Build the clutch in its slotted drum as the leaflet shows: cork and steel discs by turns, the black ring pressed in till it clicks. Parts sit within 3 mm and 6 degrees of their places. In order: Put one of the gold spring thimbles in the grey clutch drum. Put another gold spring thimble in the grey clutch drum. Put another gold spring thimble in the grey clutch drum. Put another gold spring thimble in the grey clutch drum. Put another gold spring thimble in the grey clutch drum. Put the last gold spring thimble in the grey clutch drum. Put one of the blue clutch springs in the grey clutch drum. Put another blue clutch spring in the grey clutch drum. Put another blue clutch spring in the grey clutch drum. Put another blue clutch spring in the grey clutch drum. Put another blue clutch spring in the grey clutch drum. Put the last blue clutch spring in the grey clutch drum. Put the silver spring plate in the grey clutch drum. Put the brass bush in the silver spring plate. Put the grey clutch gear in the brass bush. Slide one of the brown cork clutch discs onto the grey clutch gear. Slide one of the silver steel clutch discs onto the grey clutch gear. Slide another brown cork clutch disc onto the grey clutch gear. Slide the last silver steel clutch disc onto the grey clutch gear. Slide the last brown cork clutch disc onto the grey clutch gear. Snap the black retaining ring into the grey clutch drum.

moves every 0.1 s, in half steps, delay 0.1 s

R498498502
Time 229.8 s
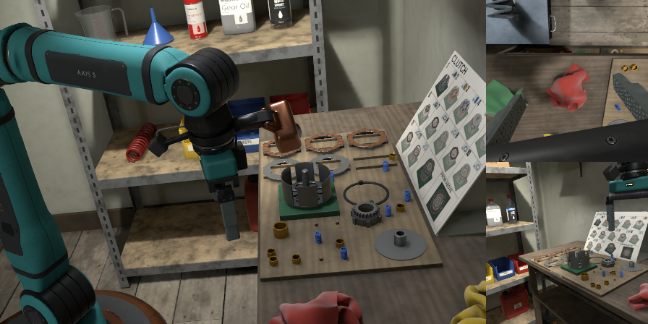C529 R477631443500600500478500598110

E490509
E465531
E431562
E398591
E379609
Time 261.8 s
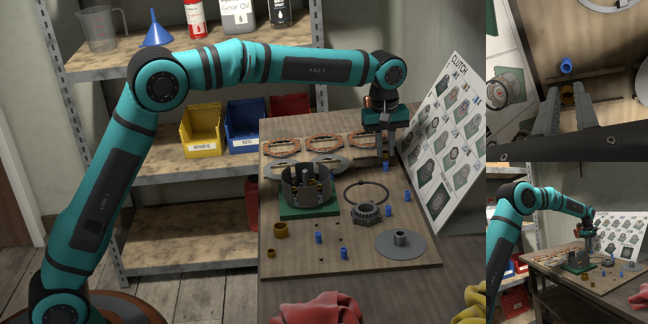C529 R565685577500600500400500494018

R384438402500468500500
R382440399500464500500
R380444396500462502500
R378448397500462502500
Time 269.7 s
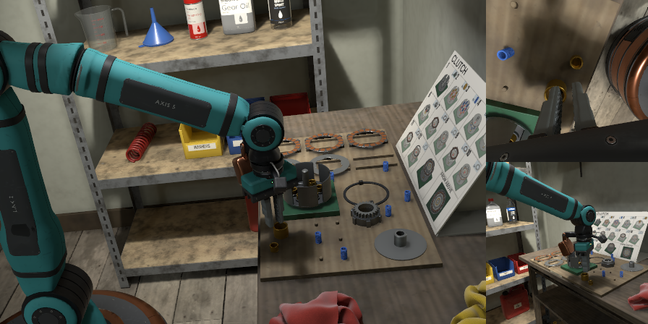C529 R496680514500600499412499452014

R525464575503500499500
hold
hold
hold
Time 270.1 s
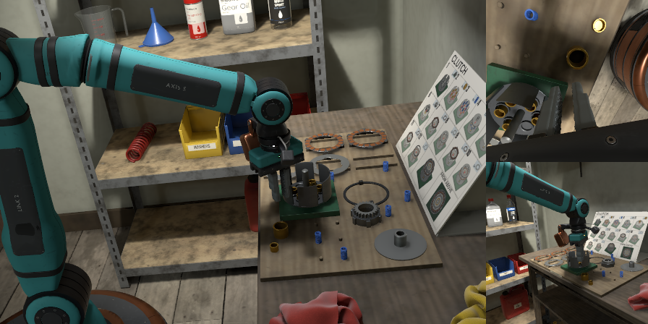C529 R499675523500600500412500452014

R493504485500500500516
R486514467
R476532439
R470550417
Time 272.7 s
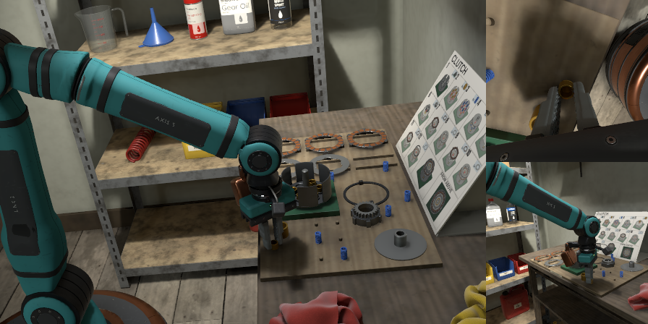C529 R492690503500600500412501452018

R529408584
R539418612
R546438632
R549454643
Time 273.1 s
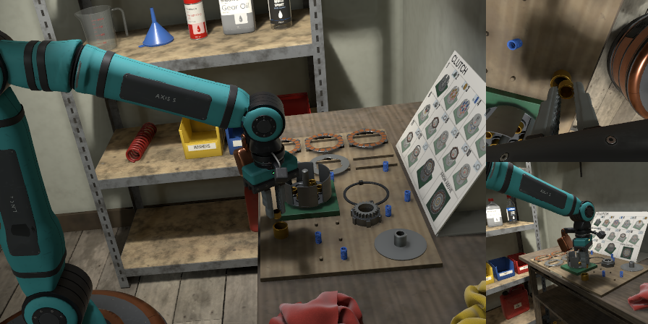C529 R497675517500600500412500452018

R549472648
R549484648
R544496629
R535502606
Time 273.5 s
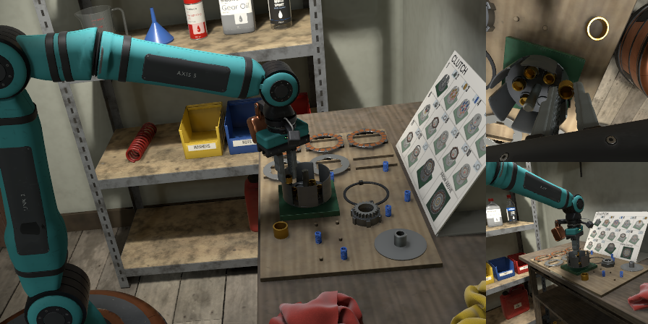C529 R506670541500600500412500452018

R522504572
R513504543
R506502519
hold
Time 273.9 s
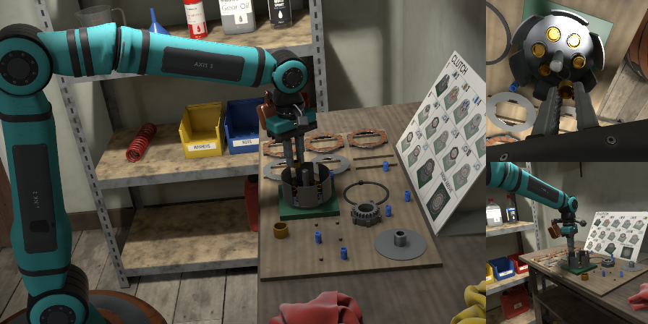C529 R510671553500600500412500452018

hold
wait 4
R499498497
hold
hold
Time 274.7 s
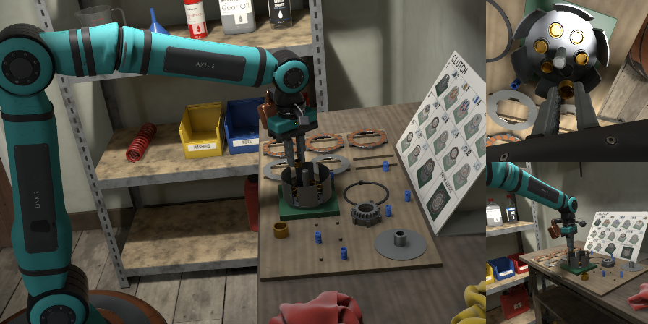C529 R510672554500600500412501452018

hold
R497522501
R497548501500498500500
R497564501
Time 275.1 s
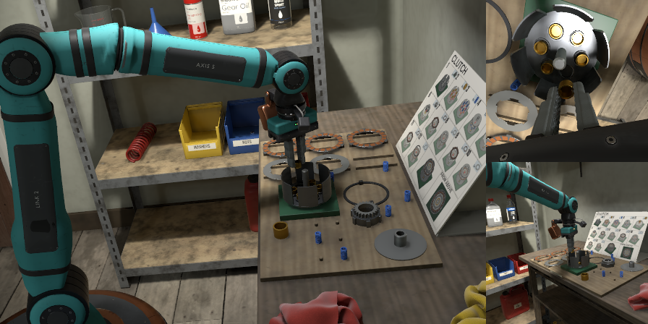C529 R510675554500600500412500452018

R500560500
R498546499
R498536499
R498526499
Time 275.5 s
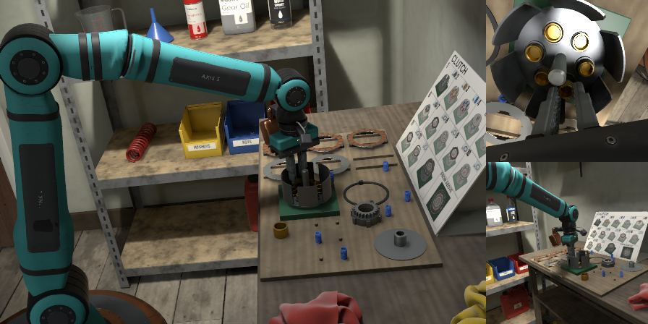C529 R510684554500600500413500451018

R498520499
hold
R498504499
hold
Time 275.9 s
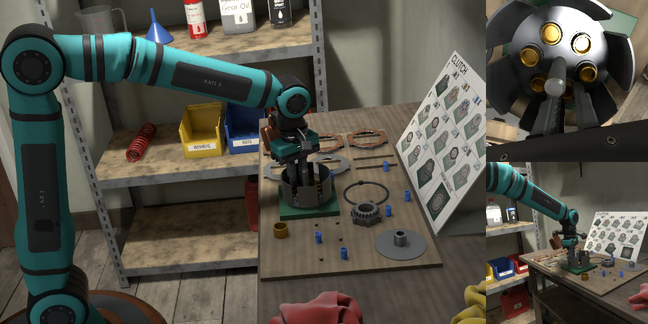C529 R510687554500600500413501451018

hold
R500500500500500500510
R500500500500500500504
hold
hold
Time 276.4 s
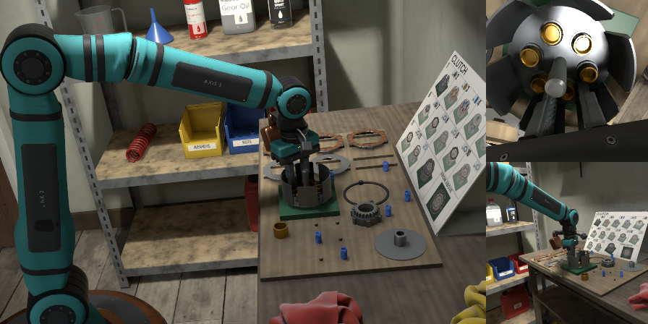C529 R510687554500600500413500451028

hold
hold
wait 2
R498486499
R498466499
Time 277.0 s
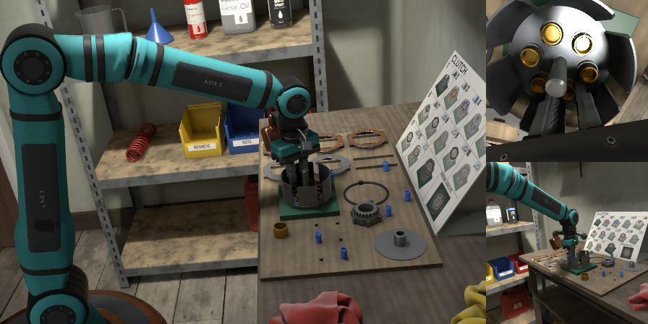C529 R510687554500600500413500451022

R500436500
R505408503
R534410512
R578438528
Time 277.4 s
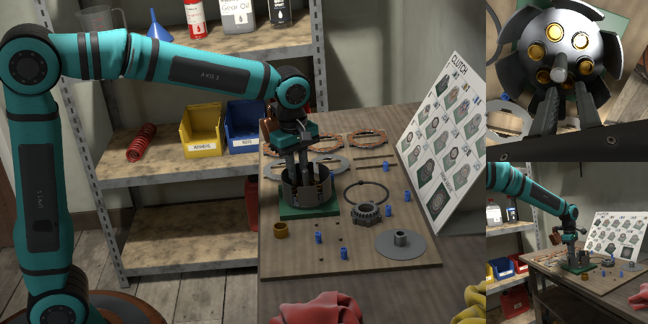C529 R511677554500600500413501451022

R617480540
R638516548
R643534548498500499504
R641542547
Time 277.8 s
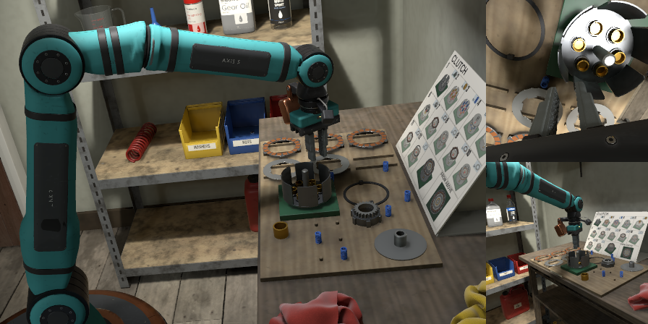C529 R529673560500600500413500451024

R641544547
R638546548500500500500
R629542544
R610536536
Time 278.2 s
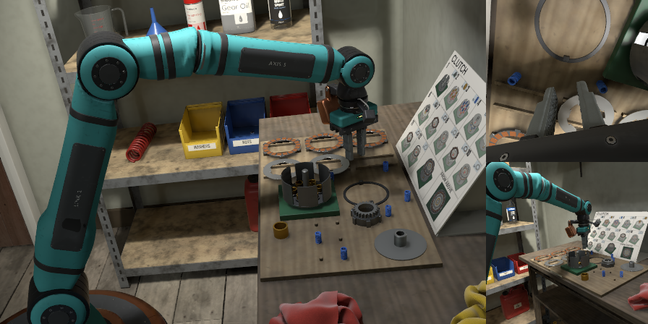C529 R553680568500600499413499451026

R581524527
R550512517
R527504508
hold
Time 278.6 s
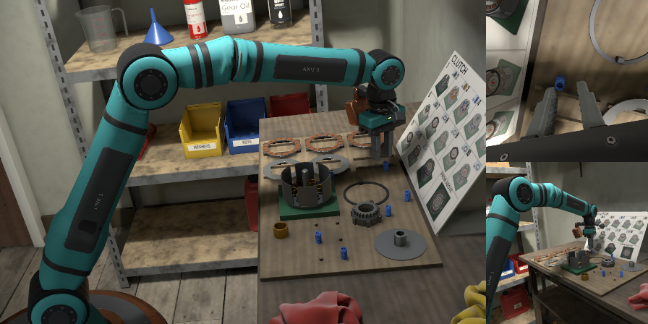C529 R566685573499600500413499451026

hold
hold
hold
R498514499
R500530500
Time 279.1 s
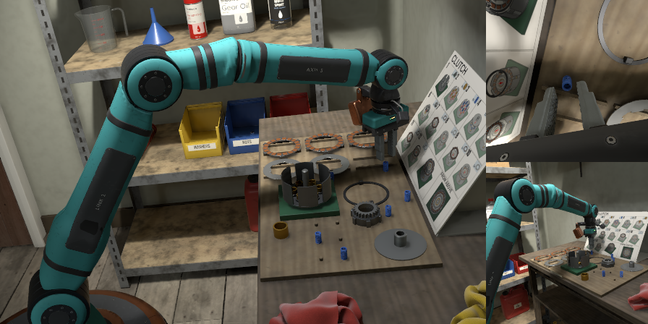C529 R567685573500600500413500451026

R500538500
R500532500
R498518499
hold
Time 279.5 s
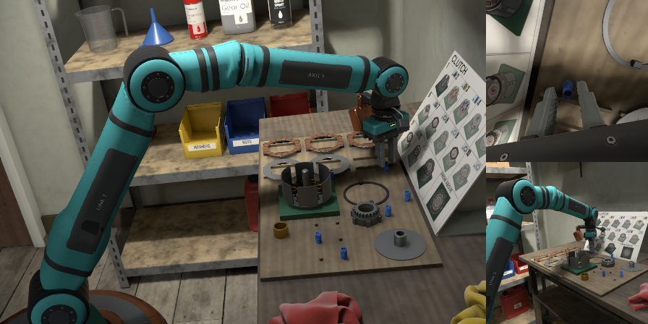C529 R568691573500600500413500451026

R498502499
hold
R498498499500500500484
hold
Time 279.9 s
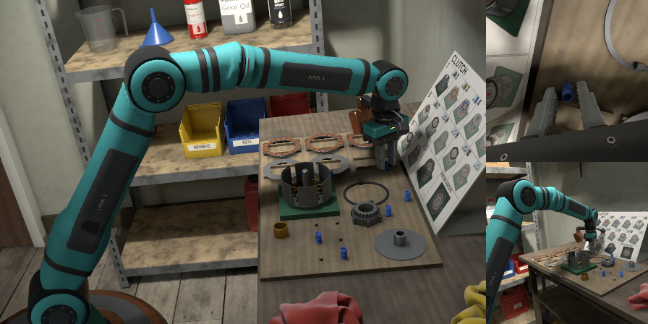C529 R568692573500600500413500451026

hold
hold
R498486499
R498468499
R487446490
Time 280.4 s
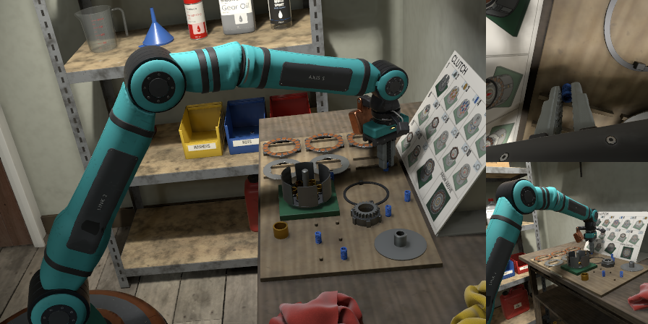C529 R568691573500600500413500451013

R465432476
R438428456
R414432440
R399440430
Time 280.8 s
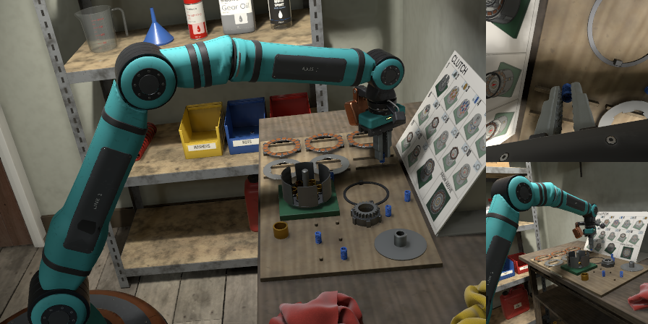C529 R562681569500600500413500451013

R392448423
R386454420
R385460419
R385464419
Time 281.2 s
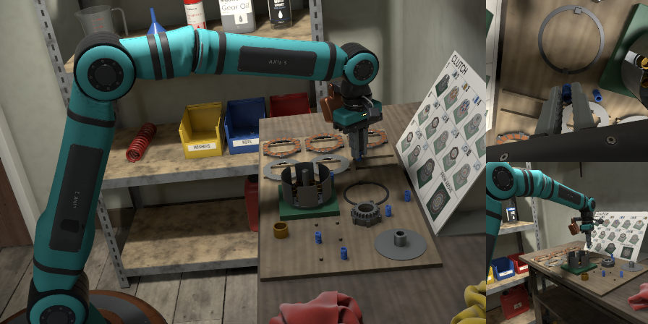C529 R544673556500600500413500451013

R385470419
R393478424
R409490438
R434500454
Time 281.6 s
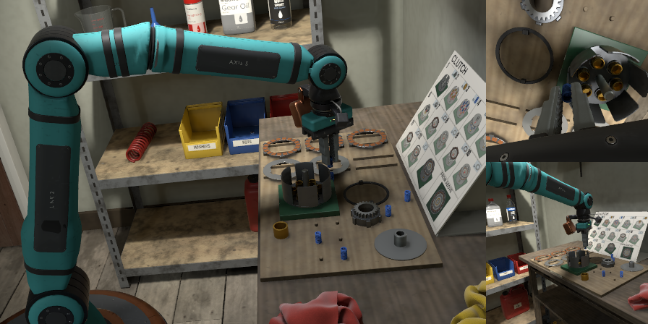C529 R527668545500600500413500451013

R460508473
R480508487
hold
R497500498
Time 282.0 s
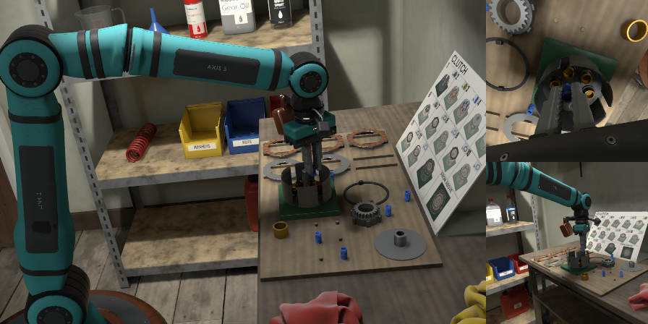C529 R519670539500600500413500451013

hold
hold
R498526499
R498552499
R498566499
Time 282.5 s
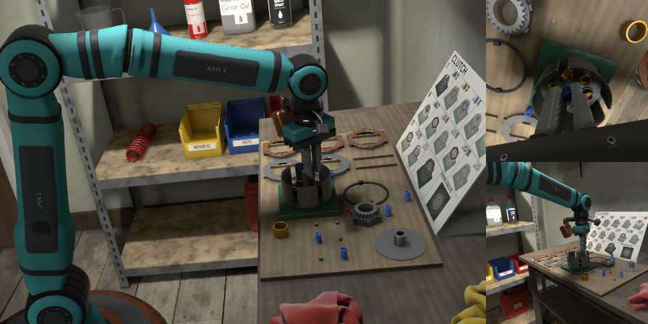C529 R519673538500600500413500451013

R498558499
R497540501
R497530501
R499522502
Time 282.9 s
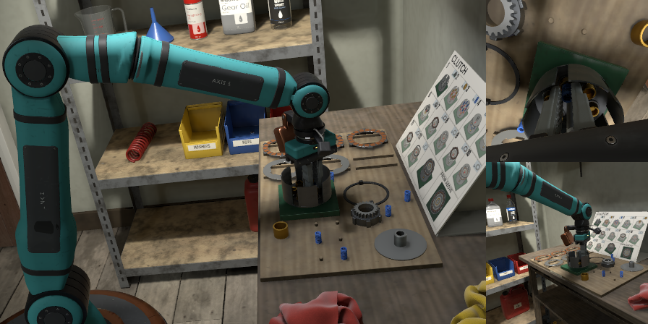C529 R518681538500600500413500451013

R498516499
R498510499
R498504499
hold
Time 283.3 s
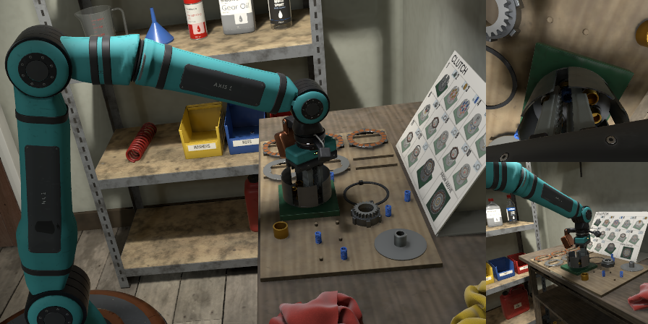C529 R518684538500600500413500451013

hold
R498500499500502500505
hold
hold
hold
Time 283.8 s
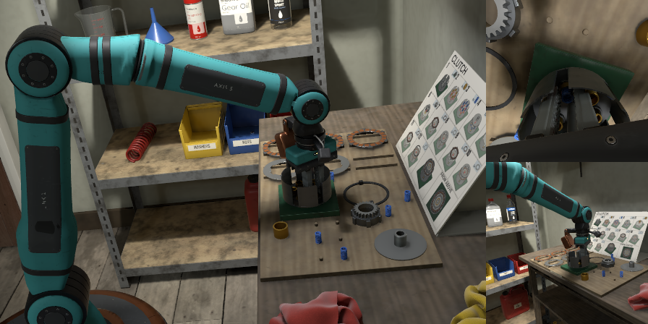C529 R518685538500600500412500452018

R497488501
R499470502
R502442501
R504416500501498498500
R530420498
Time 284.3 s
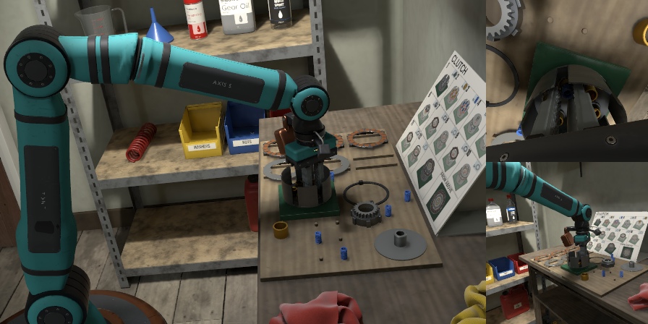C529 R519681539500600500412500452018

R570450497500494500500
R609492497500492500508
R633524497499490502500
R634538497500488500500
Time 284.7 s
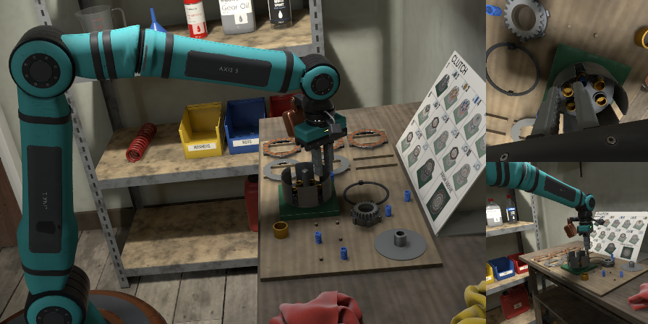C529 R531672538500600500414500449026

R632542498500488500500
R630544496501488498500
R631542497501488498500
R620538497499490497500
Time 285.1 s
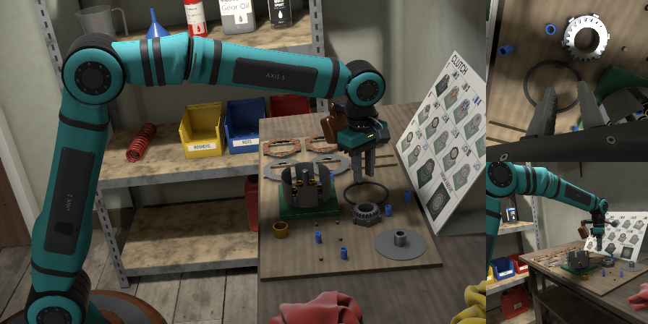C529 R553679538499600500418500443026

R603532499498492499500
R576522498
R548512499
R524504498501498498500
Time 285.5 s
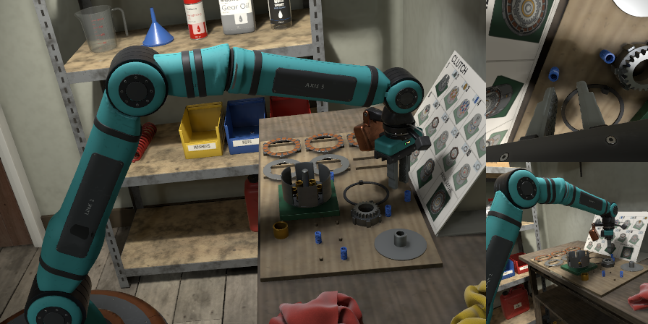C529 R570685537499600500420499440026

hold
R502498501
hold
hold
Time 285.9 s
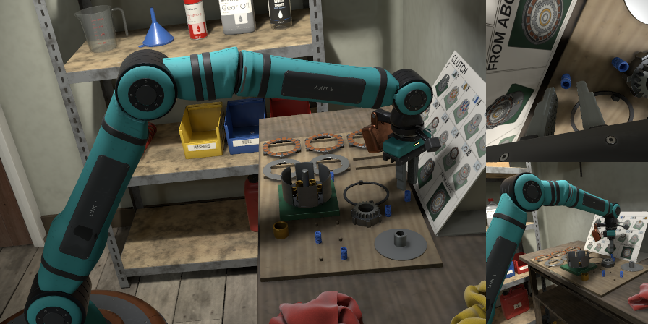C529 R572685537500600500421500439026

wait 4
R499512502
R497528500
R497536500
R497532500
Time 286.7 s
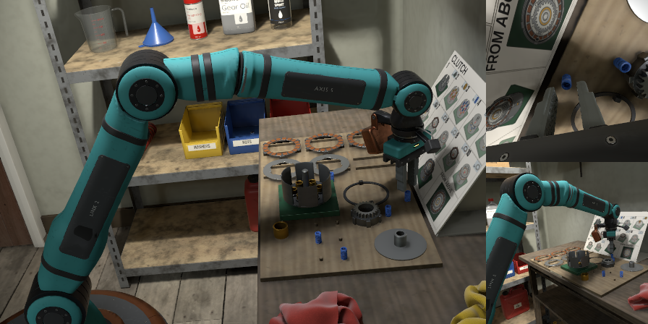C529 R572687537500600500421500439026

R497518500
R499508502500500500484
hold
hold
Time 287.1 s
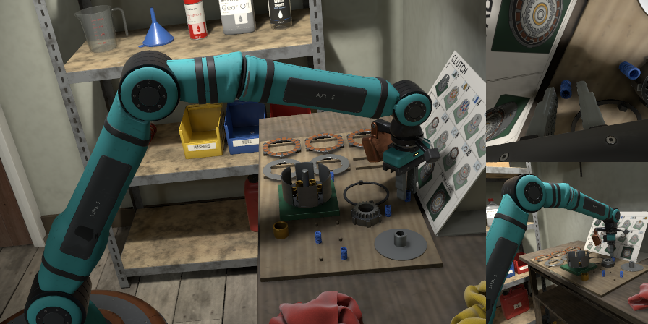C529 R572692537500600500421500439013

hold
R497494500
R497476500
R492456501
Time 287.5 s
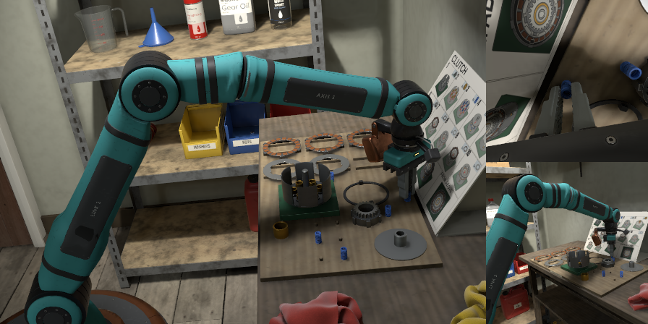C529 R572691537500600500421500439013

R464442508500502500500
R428440518500504500500
R395442528500506500500
R375440533498508499500
